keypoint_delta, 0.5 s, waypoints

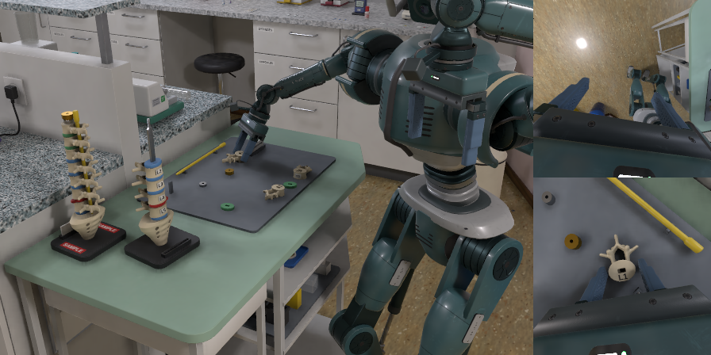R -100 809 1826, -44 88 -20, -41 0 91, 55. L 257 378 880, 0 100 0, -46 0 89, 110. Base. Camera 1639, -1 44 90, 100 2 0

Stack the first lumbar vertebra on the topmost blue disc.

R500500500493499515507499485 B500500500
